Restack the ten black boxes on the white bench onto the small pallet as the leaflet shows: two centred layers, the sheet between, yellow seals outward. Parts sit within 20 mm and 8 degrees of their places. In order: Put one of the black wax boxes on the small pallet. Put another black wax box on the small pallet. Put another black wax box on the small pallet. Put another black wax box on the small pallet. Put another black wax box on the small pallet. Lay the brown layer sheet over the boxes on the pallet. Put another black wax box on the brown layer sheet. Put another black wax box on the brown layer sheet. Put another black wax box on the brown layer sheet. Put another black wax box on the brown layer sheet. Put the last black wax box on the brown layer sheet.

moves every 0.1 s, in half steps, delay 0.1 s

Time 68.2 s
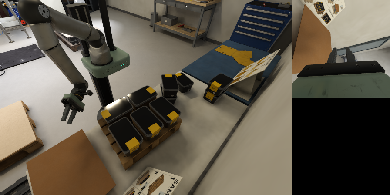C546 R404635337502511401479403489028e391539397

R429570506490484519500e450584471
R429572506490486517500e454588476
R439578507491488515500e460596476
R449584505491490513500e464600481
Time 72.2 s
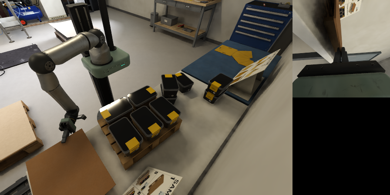C546 R389670330517501401500400499002e381577386

R518404500498488500500
R522400500498486500500e512404521
R522398500498486500500e511402529
R522400502498486500500
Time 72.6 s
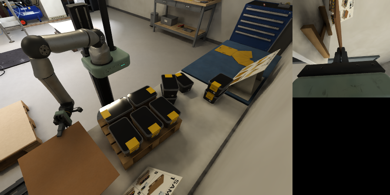C546 R393649330526500403500400500002e385556391

R530408503498482500500
R538422503500478500500
R548450502500472498500
R556476503498466498500
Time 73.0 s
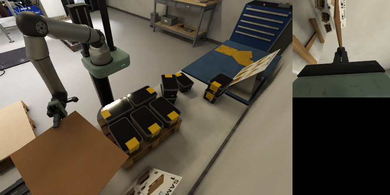C546 R402630331543501410500400499002e390541397

R556490503498464500500
R554494507500466500500
R556494507500466500500
R556494507500464500500
